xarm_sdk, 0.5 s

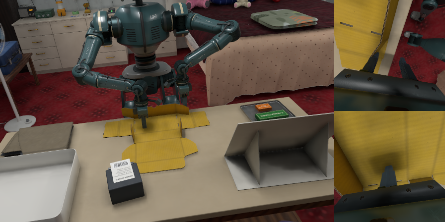R 440 -58 816, 2 -1 -100, 100 1 1, 0. L 334 163 849, 0 1 -100, -100 0 0, 57. Base. Camera 1644 -46 1593, -86 8 -51, 13 99 -8
right.set_servo_cartesian([439.7, -58.3, 815.7, 179.1, 0.8, 90.5])
right.set_gripper_position(0)
left.set_servo_cartesian([334.5, 163.0, 849.2, -179.8, 0.7, -89.8])
left.set_gripper_position(443)
base.move(0.0, 0.0, 0.0)

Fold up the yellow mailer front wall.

right.set_servo_cartesian([435.8, -56.8, 805.9, 180.2, 0.5, 90.8])
right.set_gripper_position(2)
left.set_servo_cartesian([353.5, 113.8, 845.6, -179.5, 0.3, -90.6])
left.set_gripper_position(341)
